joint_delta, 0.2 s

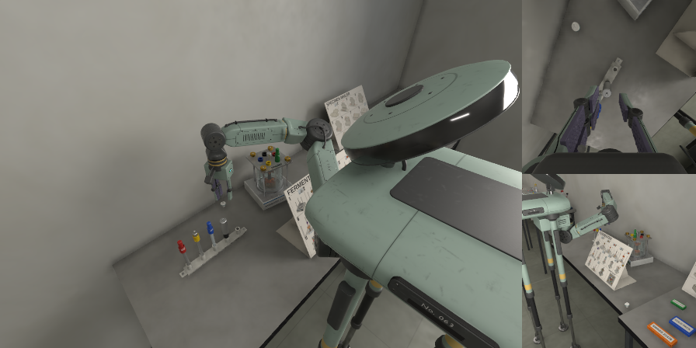R joints 45 114 -72 108 119 -98 129, 633 115 248, 0 0 -100, -86 -51 0, 33. Torso joints 614. Base. Camera 19 437 862, 61 -50 -61, -66 -75 -4

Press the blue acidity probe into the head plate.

R417475486500472502555500 B500500500
